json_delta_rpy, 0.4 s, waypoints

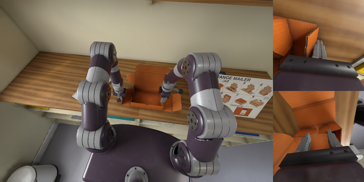R 433 -97 81, 1 0 -100, -100 -4 -1, 57. L 396 224 13, 1 0 -100, -7 100 0, 0. Base. Head 12 58. Camera 8 18 788, 52 11 -85, 21 -98 0

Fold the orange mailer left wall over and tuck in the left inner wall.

{"right": {"position": {"x": -1.2, "y": -0.9, "z": -8.6}, "rotation": {"roll": 0.4, "pitch": 0.2, "yaw": 0.0}, "grip": 0.62}, "left": {"position": {"x": 1.3, "y": -2.6, "z": 5.0}, "rotation": {"roll": -2.0, "pitch": -0.3, "yaw": 0.0}}}
